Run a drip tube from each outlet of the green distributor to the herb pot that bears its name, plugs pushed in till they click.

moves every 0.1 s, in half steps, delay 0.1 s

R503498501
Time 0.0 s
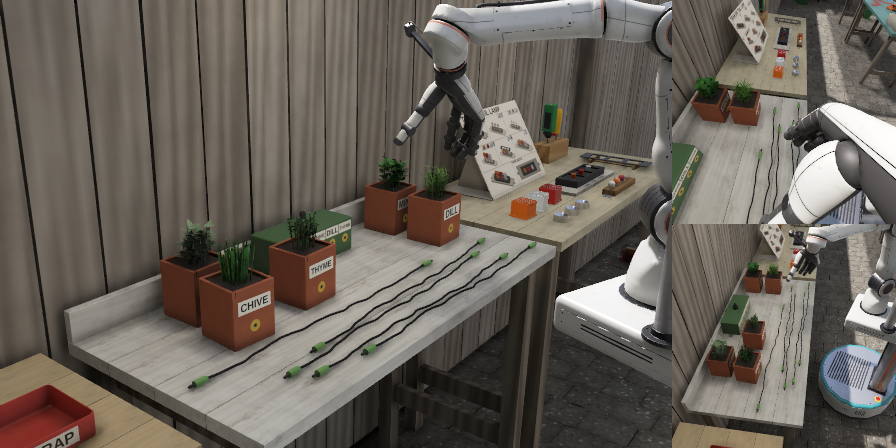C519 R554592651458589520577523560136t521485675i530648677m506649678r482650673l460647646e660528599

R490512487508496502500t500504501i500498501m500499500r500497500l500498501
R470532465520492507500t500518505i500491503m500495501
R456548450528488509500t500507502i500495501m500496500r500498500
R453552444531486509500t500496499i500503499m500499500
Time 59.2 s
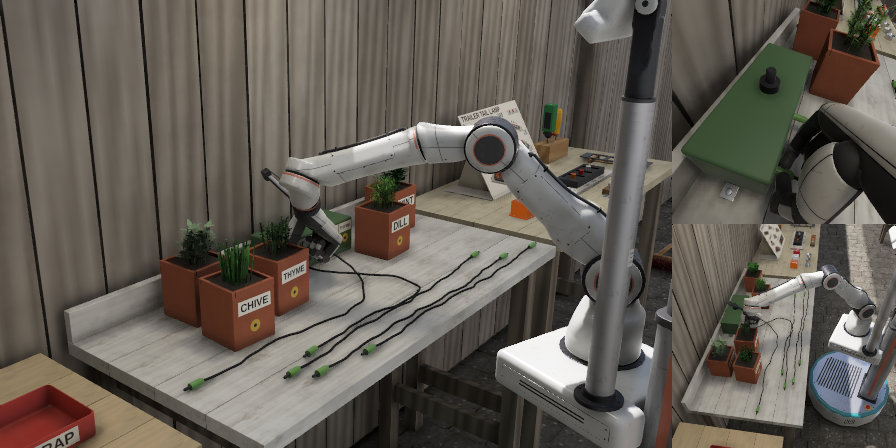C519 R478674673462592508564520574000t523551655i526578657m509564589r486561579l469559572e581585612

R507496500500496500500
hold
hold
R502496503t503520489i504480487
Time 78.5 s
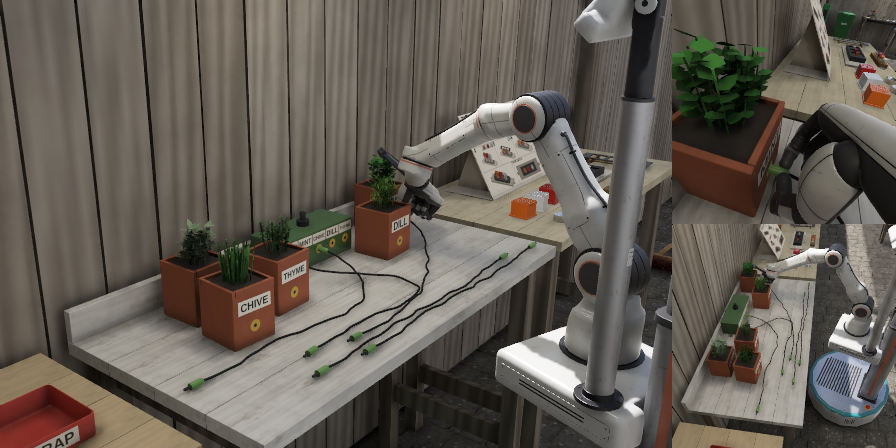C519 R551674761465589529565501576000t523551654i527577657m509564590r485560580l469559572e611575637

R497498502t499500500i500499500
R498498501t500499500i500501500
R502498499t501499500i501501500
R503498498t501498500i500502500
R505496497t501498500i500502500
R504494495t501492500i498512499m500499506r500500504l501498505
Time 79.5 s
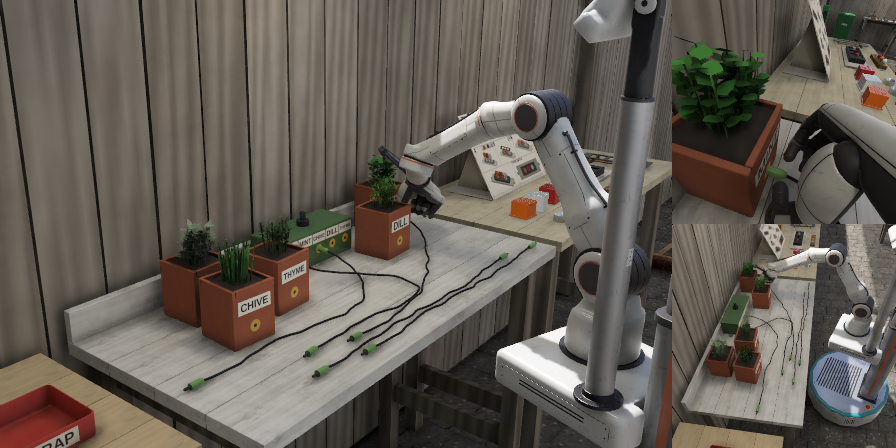C519 R552672760465589529564501576022t523536655i524595656m509563597r486557585l469557578e612574636

R524436481t501501500m500499505r500501505l500500502
R530424475t500501500r500500503l500500502
R533422473m500500501r500500503
R545442466l501499502
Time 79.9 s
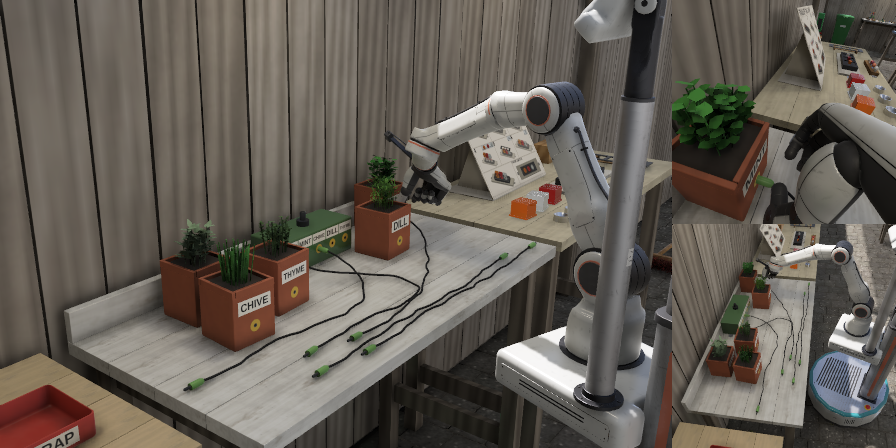C519 R556660757465589529565500576023t524535655i524598656m509562605r486557592l469557582e617569630

R551468460m500500501r500500501
R535490472
hold
R502502499499500498500
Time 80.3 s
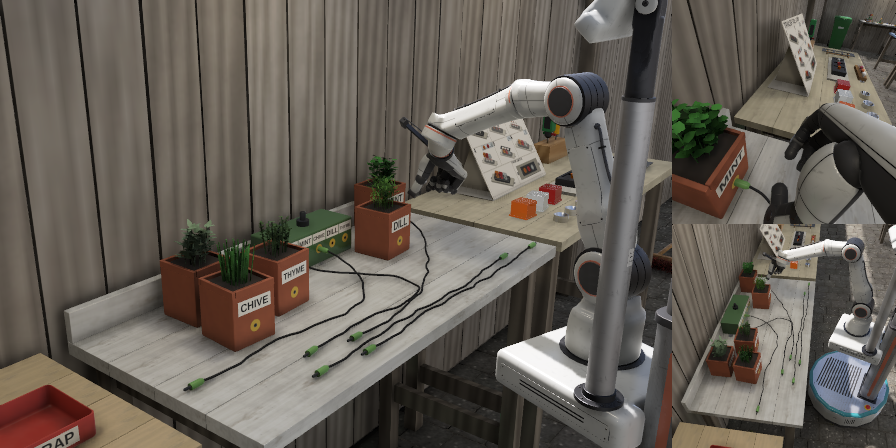C519 R565651750464589530564500576023t524535655i524598656m509562605r486557594l470556584e625563621

hold
hold
hold
Rt500497506i499506508m500500506r500500501
Rt500484517i500521519m498504529r500497516l501497508
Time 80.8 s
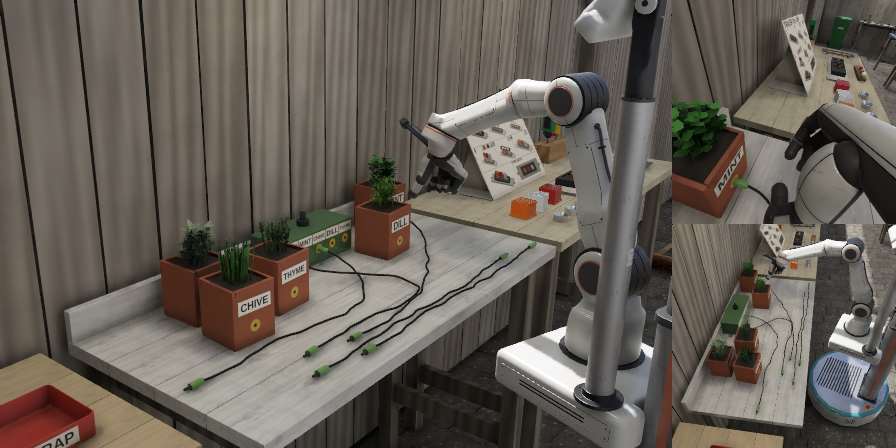C519 R565652750465589529564500576023t524535655i524598657m509562606r486557594l470556584e625563621

Rt501464521i502539520m497534559r498510552l501500536
Rt501459513i504536510m498567559r496555574l496533564
Rt498468502i505524500m499577536r496590555l488583553
Rt497485498i505511498m499550510r499577520l490586519
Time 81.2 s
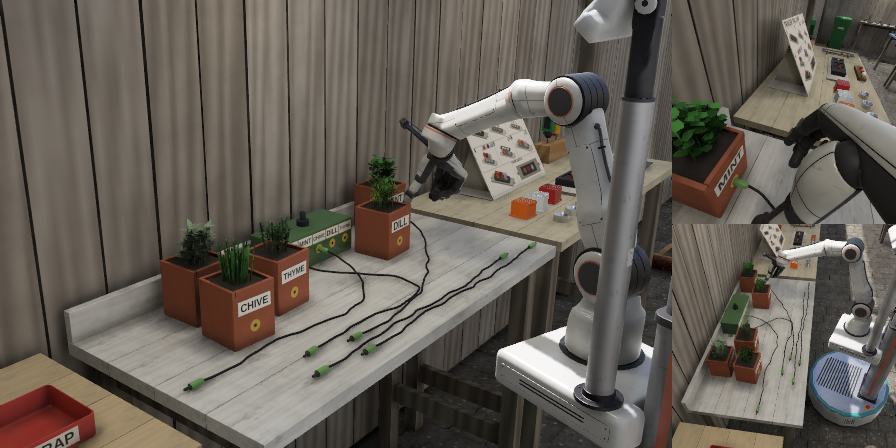C519 R565652750465589529564500576111t524494677i526641678m506613674r483590667l468573644e624564621

Rt498494499i503505499m500523501r500533501l495551493
Rr500512498l500518492
Rt500503501i500497501m500498500r500501499l500503499
R519482493504498507500t500503501i500497501m500498500r500501499l500501500
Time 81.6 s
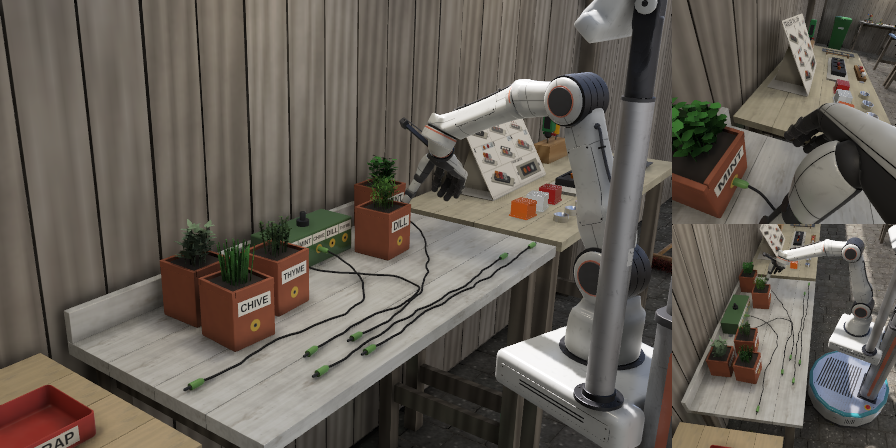C519 R565652750465589529564500576136t522484675i530649677m506649678r482647674l460646647e625564621

R546456484512496516500
R547448453518496522500
R521462418518496522500
R490486398516496519500
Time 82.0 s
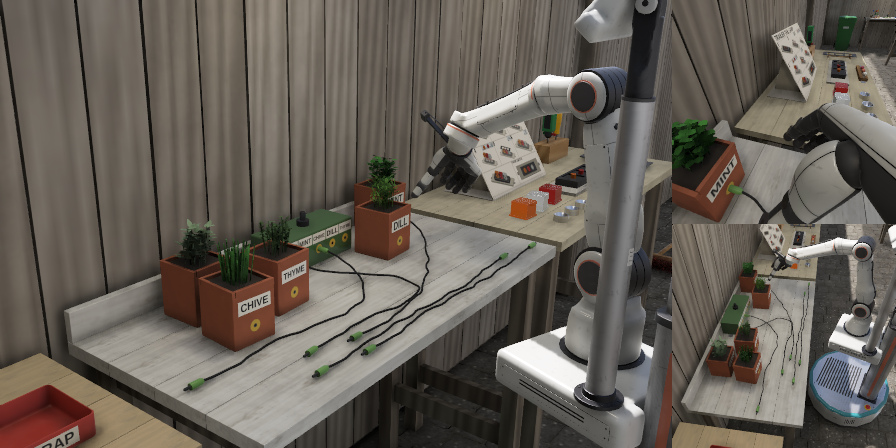C519 R571644743454581536562501578136t522487676i530646678m506646678r482647673l460644648e633560611

R473498397512496516500
R464508398508498514500
R460512398507498512500
R456516403506496510500
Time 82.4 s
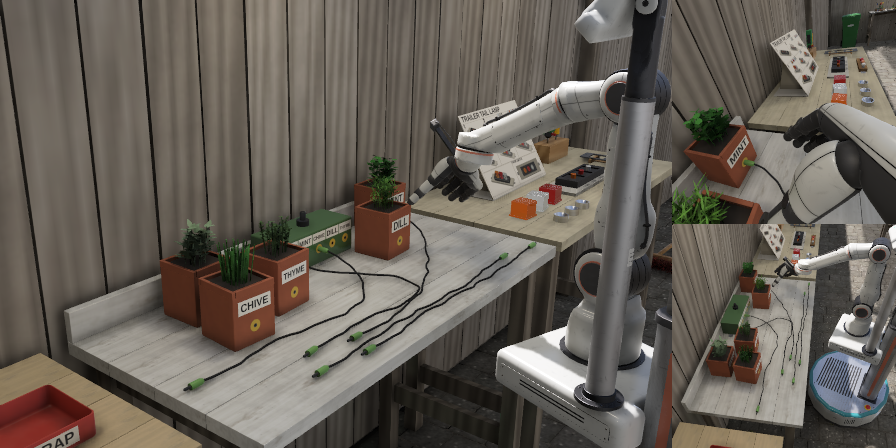C519 R565643721444571543561500579136t522487676i530646678m506646678r482647673l460643648e643557595

R453520407505496509500
R463516431
R483508468
R495500496498498501500
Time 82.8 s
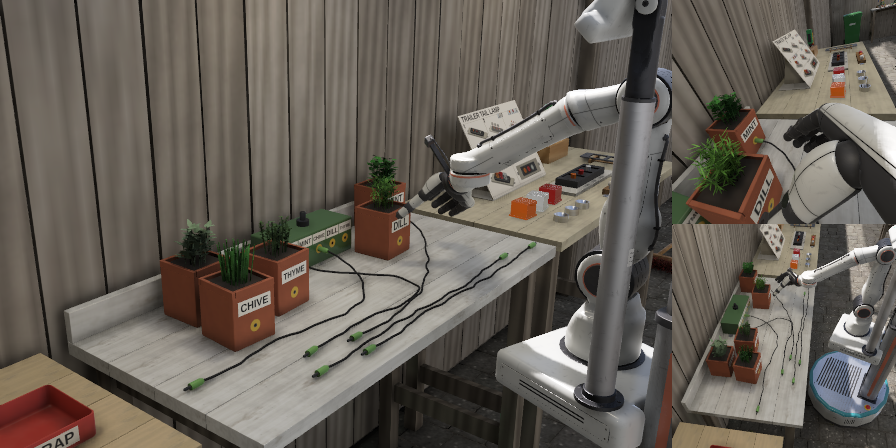C519 R556646705441567545560499580136t522487676i530646678m506646678r482647673l460643648e648558590

hold
hold
R502500499
hold
R496500505499500498500
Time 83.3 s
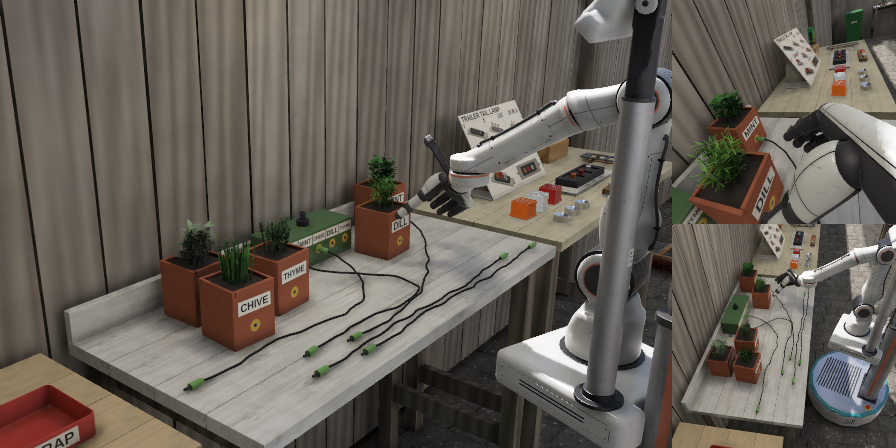C519 R556646705440567544559500580136t522487676i530646678m506646678r482647673l460643648e648558590

R469502526493500488500
R444508543487500482500
R436520545489498486500
R445528540
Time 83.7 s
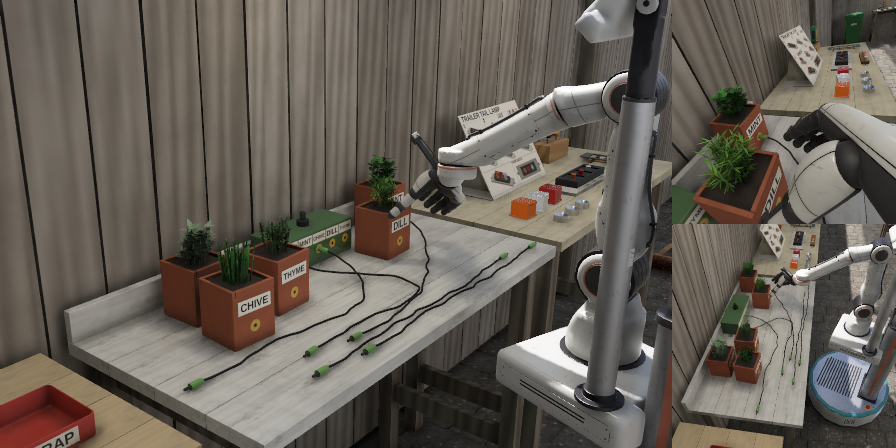C519 R550647709445573540559500580136t522487676i530646678m506646678r482647673l460643648e640557596

R452526536
R456522531
R464514526
R475508520
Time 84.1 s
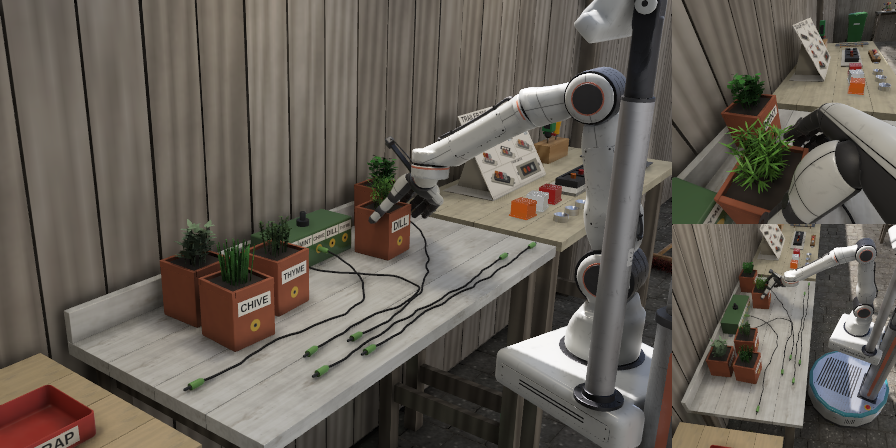C519 R539653718447576538559500581136t522487676i530646678m506646678r482647673l460643648e628559606

R487502510t500501500
hold
hold
hold
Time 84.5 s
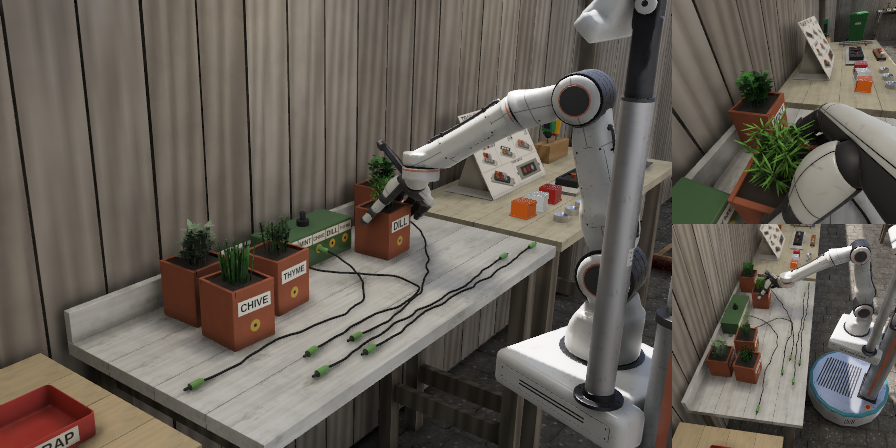C519 R535655720447575539559500581136t522487676i530646678m506646678r482647673l460643648e624561609

Rt500506501i500495501m500497500r500497500l500497502
Rt500512501i500490501m500492500r500492500l500492504
Rt500508501i500488500m500489500r500489500l500491504
Rt499498500i500491499m500488500r500489500l500492504
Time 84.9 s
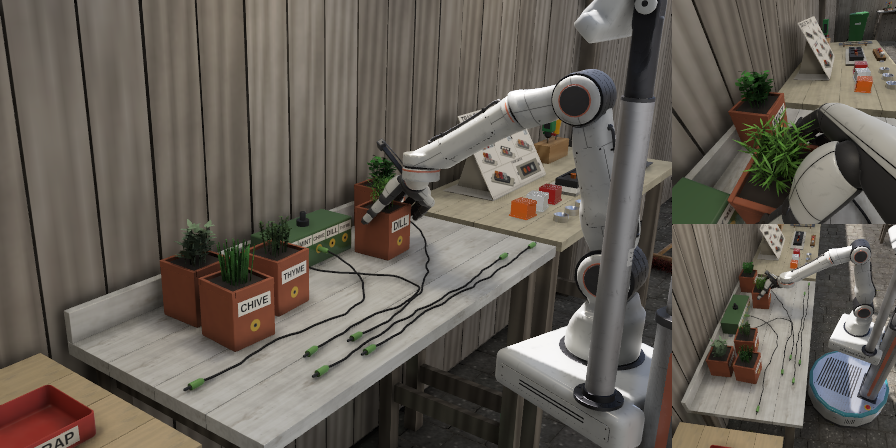C519 R535655720447575539559500581123t522495677i530637679m506640678r482640673l460638651e624561609

Ri500491499m500488500r500489500l501492503
Ri500489500m500488500r500489500l501492503
Ri500487500m500488500r500489500l500490501
Ri500499500m500494500r500488500l499499500
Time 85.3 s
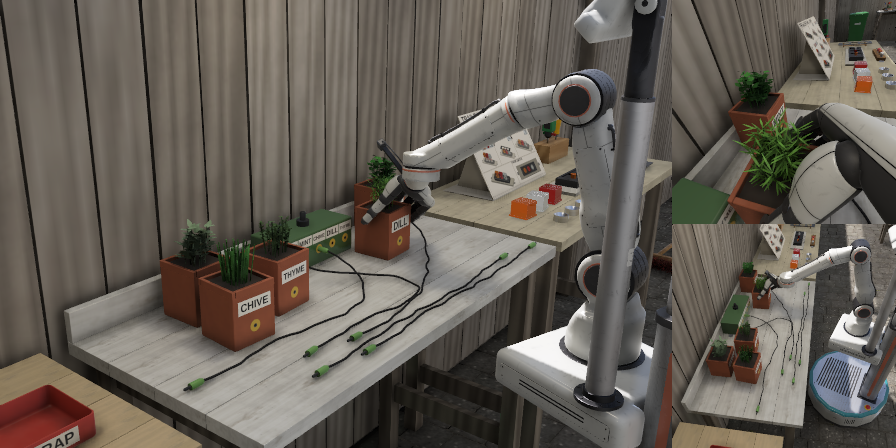C519 R535654720447575539559500581114t521489676i530625678m506625678r482626673l461626655e624561609

R502500499t500522503i500492500m500498499r500499500
Rt501543504i500484500m500494499r500497500l500499500
Rt501555501i499475498m500489498r500495500
Rt500548500i499473498m500486498
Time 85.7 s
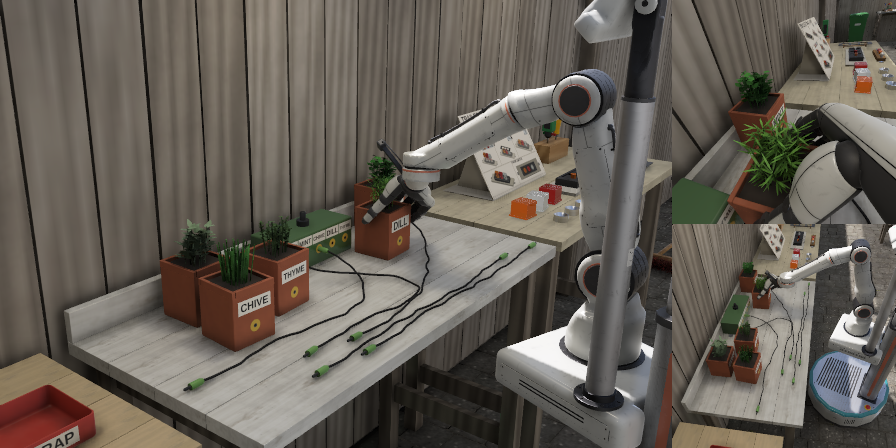C519 R535654720447575539559499581106t522497678i530624678m506625678r482625673l461625655e624561609

R503500501t500545500i499472498r501492499l500496501
hold
hold
R503486501499500498500
R502474499
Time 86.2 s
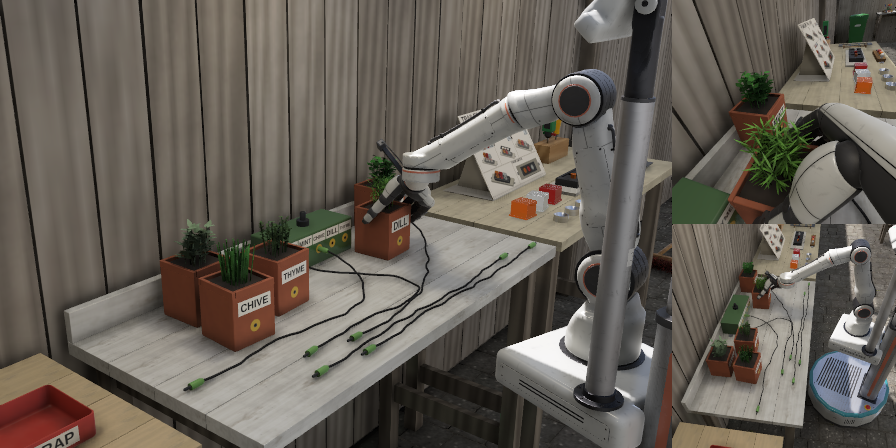C519 R535654720447575539559499581104t523499678i529625678m506625678r482625673l460624655e624561609

R502460499502502499500
R502448496504502500500t502546500i500474498m501487498r500493500
R501438495504500500500
R511428496503498498500
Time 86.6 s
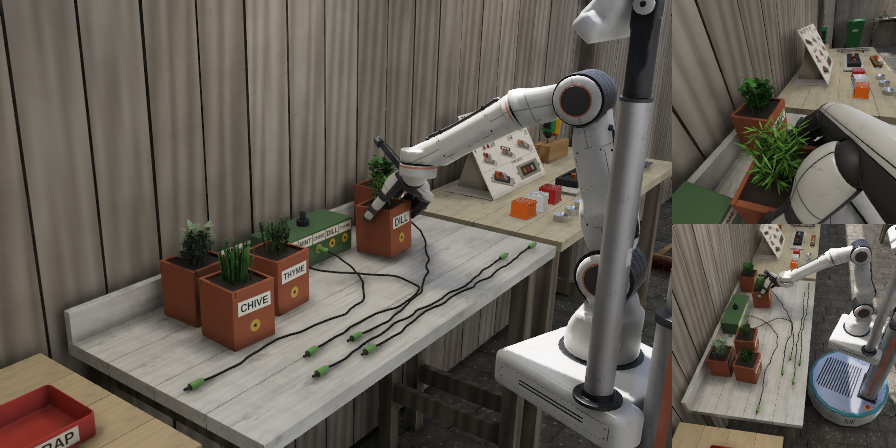C519 R535650720449576541560497580104t517499677i528624678m505625678r481625673l459625655e625560608

R537440511
R567458530502502499500
R587478544
R591482546
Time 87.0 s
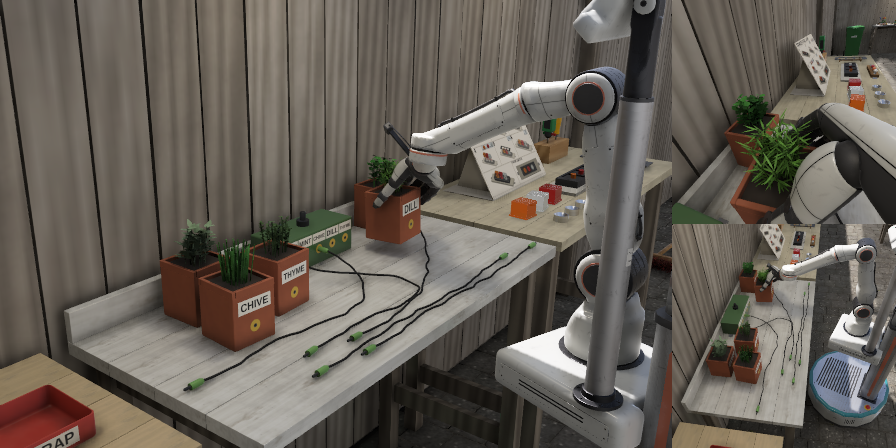C519 R544643724450576542560494580104t518499678i528624678m505625678r481625673l459625655e630559605

R591482543
R594482544501502502500
R592482545
R591482546500504500500
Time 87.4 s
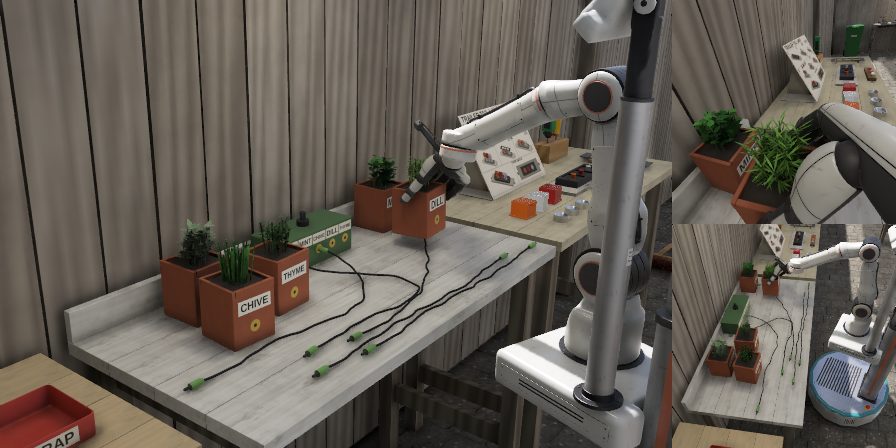C519 R562643735449575542559495580104t518499678i528624678m505625678r481625673l459625655e636558603

R592482545
R588482543
R577480535
R564482529
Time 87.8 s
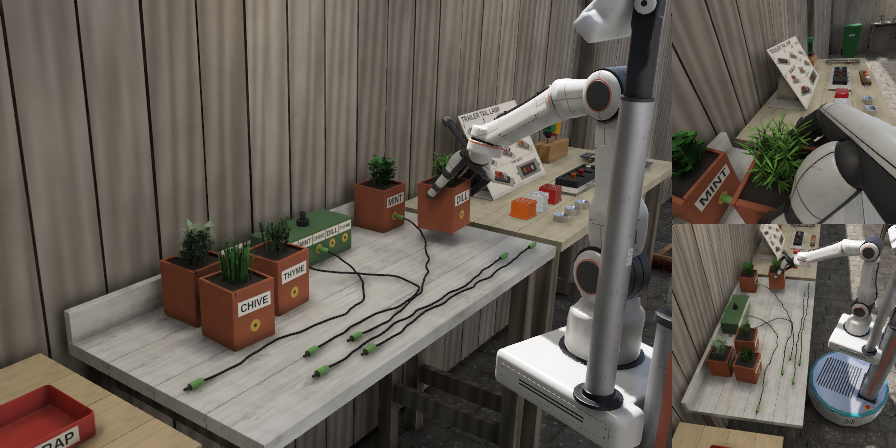C519 R581643745449575542560495580104t518499678i528625678m505625678r481625673l459625655e638558603

R545490520
R528500511
R514506503
R506510499
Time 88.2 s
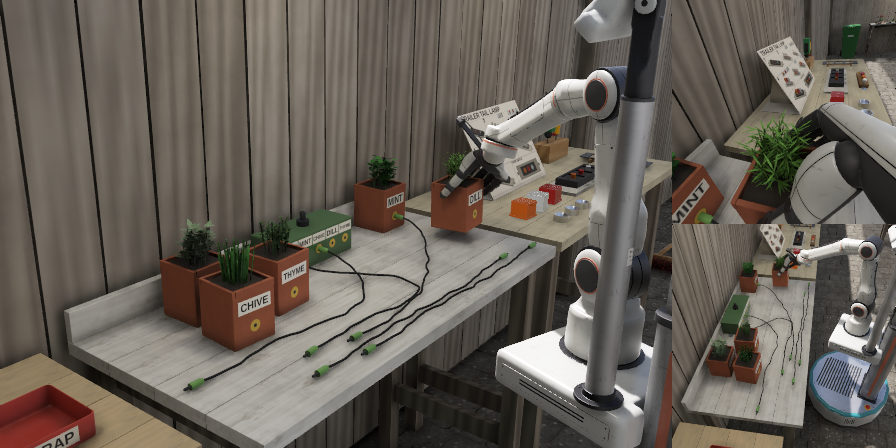C519 R589645750450575542560495580104t518499678i528625678m505625678r481625673l459625655e639558605

R501510495
R501512495
R502512496
R504510495499502498500
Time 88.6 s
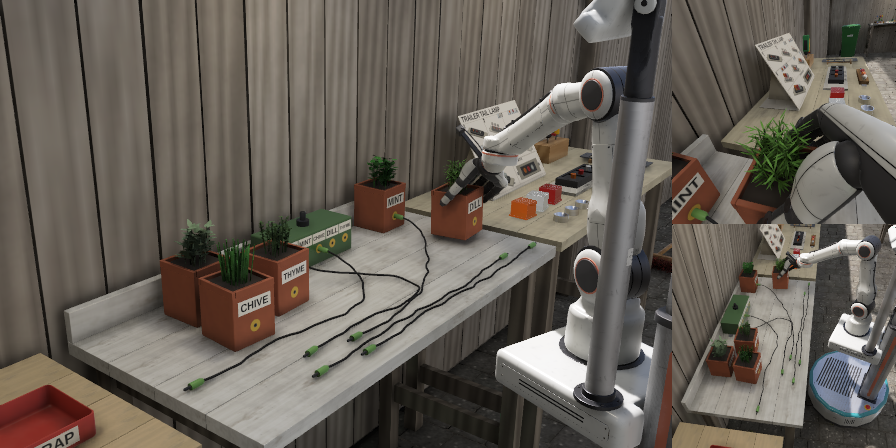C519 R589651750450575543560495580104t518499678i528624678m505625678r481625673l459625655e638559608

R504502495
hold
hold
hold
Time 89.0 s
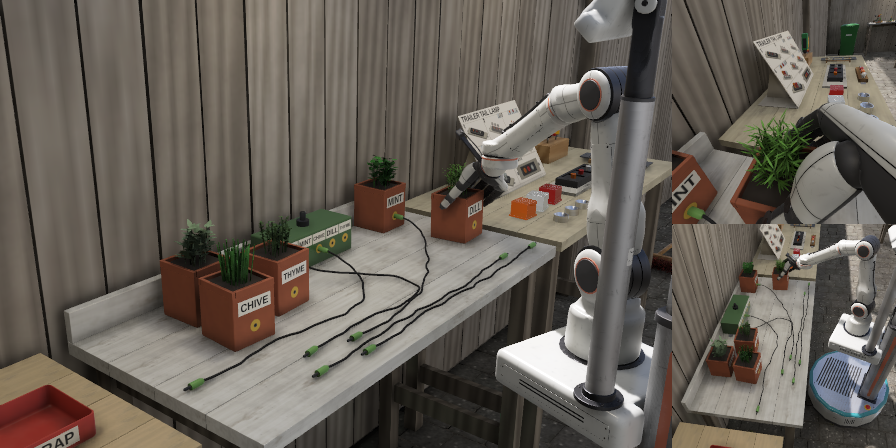C519 R590653750450575543561495579104t519499678i528625678m505625678r481625673l459625655e637559609

R501486495
R499480494
R486478485
R472480477
